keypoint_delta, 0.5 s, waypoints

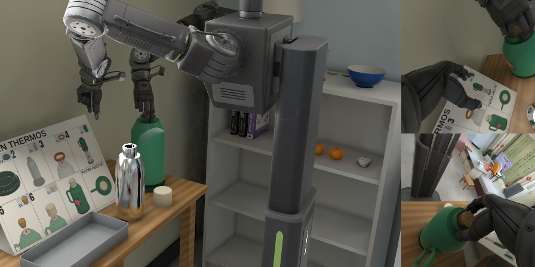R -154 573 1690, 0 100 0, 25 0 -97, 45, tips 13 9 105, 20 67 105, 5 67 105, -8 35 48, -18 34 43. L -301 515 1538, 0 100 0, 37 0 -93, 58, tips 13 -4 105, 20 -74 106, 5 -74 105, -8 -34 56, -17 -33 50. Base. Camera 828, 1 35 94, 100 -4 0

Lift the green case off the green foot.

R501483500503501485496501514t503541487i498478495m500479493r499501499l500501499 L501500500501499496498499504t500500500i500500500m500499501r500501500l500500500 B500500500
